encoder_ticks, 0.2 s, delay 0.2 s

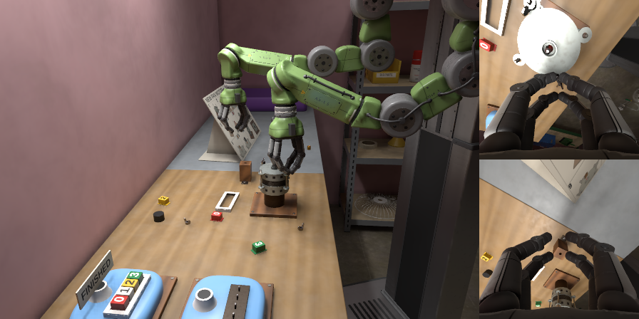R joints 20 -10 83 28 136 125 -73, 502 -353 175, 0 0 -100, -99 -16 0, 20, tips 18 -18 146, 18 18 147, -18 18 146, -18 -18 146. L joints -31 -7 46 74 106 158 143, 430 9 152, -1 10 -99, -100 -5 0, 1, tips 19 7 146, 18 -10 147, -18 -8 147, -18 6 147. Torso joints 804. Base. Camera 768 906 563, -20 -91 -37, -97 23 -4
2277,1929,2990,2367,3595,3470,1215,20,18,-18,146,18,18,147,-18,18,146,-18,-18,146,1690,1973,2566,2895,3250,3848,3677,1,19,7,146,18,-10,147,-18,-8,147,-18,6,147,804,0,0,2048

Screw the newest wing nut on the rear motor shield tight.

2277,1929,2990,2368,3595,3470,1215,20,18,-18,146,18,18,147,-18,18,146,-18,-18,146,1687,1915,2616,2899,3381,3686,3178,1,18,-35,110,18,44,90,-18,45,90,-18,-47,87,804,0,0,2048
